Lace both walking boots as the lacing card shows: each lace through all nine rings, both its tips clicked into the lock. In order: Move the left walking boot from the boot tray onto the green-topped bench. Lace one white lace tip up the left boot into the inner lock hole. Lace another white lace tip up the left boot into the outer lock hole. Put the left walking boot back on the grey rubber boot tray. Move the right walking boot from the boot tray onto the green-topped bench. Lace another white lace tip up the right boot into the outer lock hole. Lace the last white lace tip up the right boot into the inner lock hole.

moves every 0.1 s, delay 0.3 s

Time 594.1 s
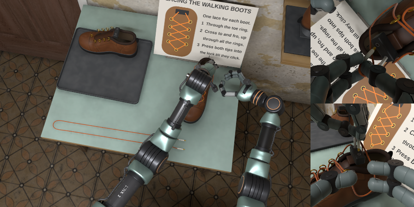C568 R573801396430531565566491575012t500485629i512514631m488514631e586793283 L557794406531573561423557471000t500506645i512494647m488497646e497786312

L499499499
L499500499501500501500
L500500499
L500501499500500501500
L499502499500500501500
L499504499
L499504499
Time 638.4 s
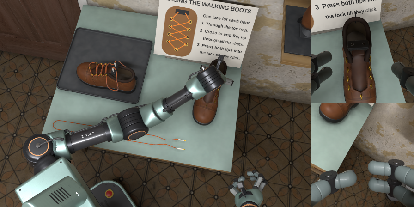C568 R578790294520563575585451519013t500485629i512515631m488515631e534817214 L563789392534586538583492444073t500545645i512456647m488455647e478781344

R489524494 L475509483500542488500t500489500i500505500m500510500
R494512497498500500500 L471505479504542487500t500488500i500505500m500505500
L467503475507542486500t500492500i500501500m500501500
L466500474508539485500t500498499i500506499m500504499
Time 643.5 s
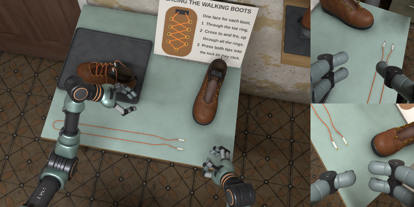C568 R551795315479571567560455566014t500484629i512515631m488515631e556811221 L480784366573568505510496401036t500527646i512474647m488474647e414799311

hold
hold
hold
R501504505499502501500
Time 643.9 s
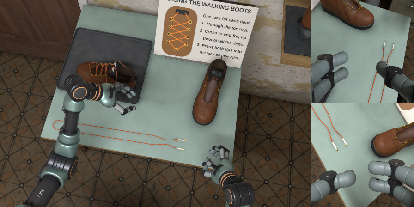C568 R551795315479571567560455566014t500484629i512515631m488515631e556810221 L480784367573568505510496401036t500527646i512474647m488474647e414799312

R504510512497505502500
R506520523494510503500
R505528532491513503500
R498535535488513503500
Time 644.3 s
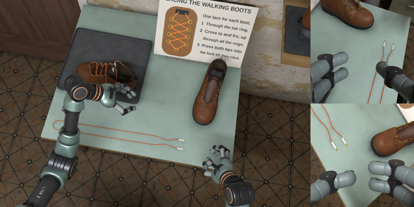C568 R552797318480572567563457565014t500484629i512515631m488515631e553812224 L480784367573568505510496401036t500527646i512474647m488474647e414799311

R489538533485512502500
R478538529483510501500
R469535525482508500500
R462530519483505499500
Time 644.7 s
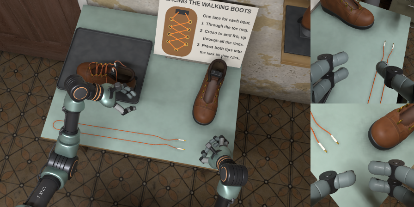C568 R554809330486579559575469559014t500484629i512515631m488515631e542814236 L480784367573568505510496401036t500527646i512474647m488474647e415799311

R460525514484502498500
R468517509488501498500
R479509505492500498500
R490504501
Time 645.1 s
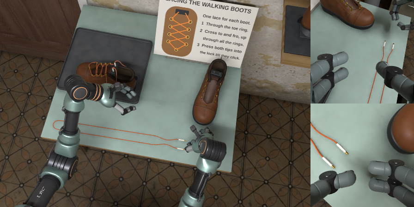C568 R541824340489592539580485557014t500484629i512515631m488515631e523811252 L480784367573568505510496401036t500527646i512474647m488474647e415799311

hold
hold
hold
hold
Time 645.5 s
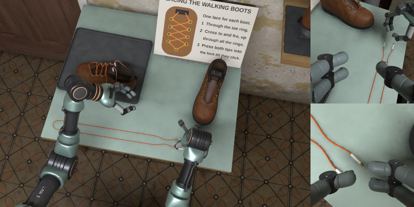C568 R533828342491595529580490559014t500484629i512515631m488515631e513808258 L480784367573568505510496401036t500527646i512474647m488474647e414799311

hold
R501499499
hold
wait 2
R500504500496501499500
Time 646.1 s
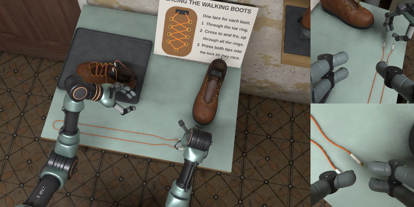C568 R534828342491595529580490559014t500484629i512515631m488515631e513808258 L480784367573568505510496401036t500527646i512474647m488474647e414799311

R500511500492501497500
R499520501486501495500
R499526501482500494500
R500522500483500494500
R500515499488500495500
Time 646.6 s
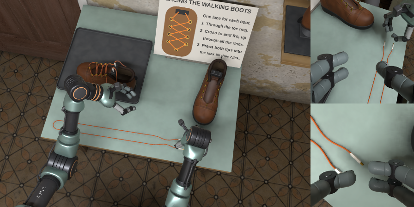C568 R534832342493597522581492559014t500484629i512515631m488515631e513805261 L480784367573568505510496401036t500527646i512474647m488474647e414799311

R500507498
hold
R500499499500501500500
hold
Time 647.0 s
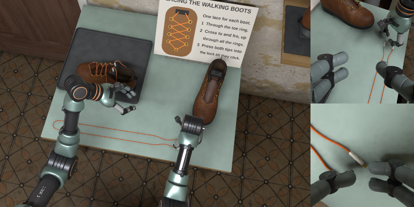C568 R534840342500600500580500559014t500484629i512515631m488515631e513798267 L480784367573568505510496401036t500527646i512474647m488474647e414799311

R500499499500500500500
hold
R500502499
R500506499
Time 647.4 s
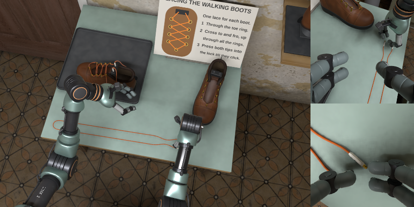C568 R534840342500600500581500559014t500484629i512515631m488515631e513798267 L480784367573568505510496401036t500527646i512474647m488474647e414799311

R500509499
R500509499
R500506499
R499503499
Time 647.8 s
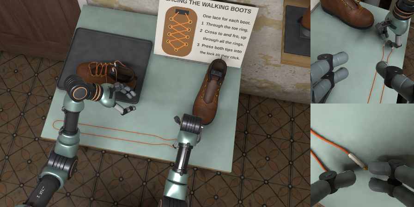C568 R534842342500600500581500559014t500484629i512515631m488515631e513798266 L480784367573568505510496401036t500527646i512474647m488474647e414799311

R499501499
hold
Rt500504500i500496500m500496500
Rt500505500i500495500m500495500
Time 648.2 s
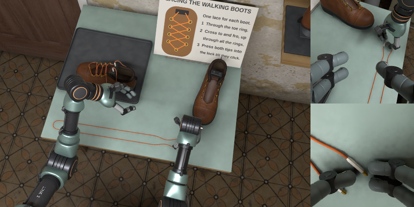C568 R534845342500600500581500559014t500484629i512515631m488515631e513799266 L480784367573568505510496401036t500527646i512474647m488474647e414799311

Ri500495500m500495500
Rt500504500i500495500m500495500
Ri500495500m500495500
Rt500503500i500495500m500495500
Rt500504500i500496500m500496500
